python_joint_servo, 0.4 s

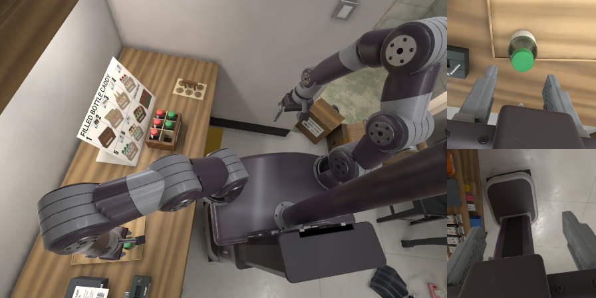R joints -13 7 22 126 0 26 13, 325 -126 334, 0 0 -100, 0 -100 0, 94. L joints 109 53 11 109 -1 8 -32, -57 527 156, 0 0 -100, 97 -24 0, 57. Torso joints 882. Base. Camera -103 275 1019, 40 -16 -90, -13 -98 12
right.servo_j([-0.227, 0.114, 0.381, 2.199, -0.001, 0.449, 0.228])
right.gripper.move(0.094)
left.servo_j([1.903, 0.916, 0.185, 1.894, -0.021, 0.148, -0.553])
left.gripper.move(0.057)
torso.move(0.882)
base.move(0.000, 0.000, 0.000)

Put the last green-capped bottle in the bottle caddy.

right.servo_j([-0.229, 0.114, 0.381, 2.199, -0.002, 0.450, 0.231])
left.servo_j([1.897, 0.962, 0.188, 1.853, -0.029, 0.141, -0.540])
left.gripper.move(0.048)
